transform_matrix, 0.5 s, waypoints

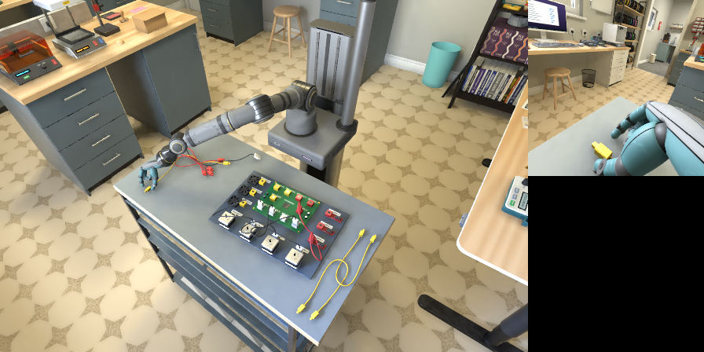R 687 -271 874, 55 15 -82, 27 -96 1, 20, tips 13 16 105, 13 62 105, 5 36 62. Base. Camera 1007 602 1758, -51 -45 -73, -62 78 -5
matrix: 0.786 0.273 0.554 0.687 0.228 -0.962 0.150 -0.271 0.574 0.008 -0.819 0.874; gripper: 0.020; thumb: 0.013 0.016 0.105; index: 0.013 0.062 0.105; middle: 0.005 0.036 0.062
base: 0.000 0.000 0.000

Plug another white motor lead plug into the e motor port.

matrix: 0.786 0.273 0.554 0.660 0.228 -0.962 0.150 -0.278 0.574 0.008 -0.819 0.920; thumb: 0.013 0.016 0.104
base: 0.000 -0.001 0.000
